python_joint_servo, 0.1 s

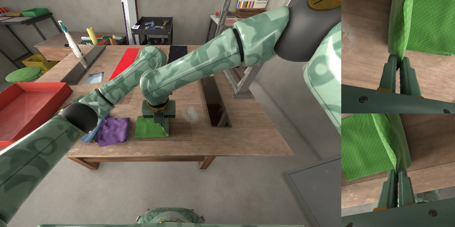R joints 124 -2 -121 96 123 -70 109, 463 38 104, 13 -2 -99, 0 -100 1, 4. L joints 77 8 -56 75 110 -137 -74, 570 45 107, 1 -5 -100, 0 100 -5, 8. Torso joints 249. Base. Head 0 50. Camera 182 0 498, 64 0 -77, 0 -100 0
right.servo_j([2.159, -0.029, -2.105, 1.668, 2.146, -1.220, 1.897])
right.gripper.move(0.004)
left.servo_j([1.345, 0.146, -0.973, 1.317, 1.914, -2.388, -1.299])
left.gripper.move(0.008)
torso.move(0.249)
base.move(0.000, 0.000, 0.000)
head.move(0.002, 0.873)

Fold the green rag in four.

right.servo_j([2.143, -0.131, -2.103, 1.570, 2.190, -1.265, 1.911])
right.gripper.move(0.002)
left.servo_j([1.309, 0.224, -0.940, 1.378, 1.931, -2.372, -1.337])
left.gripper.move(0.006)
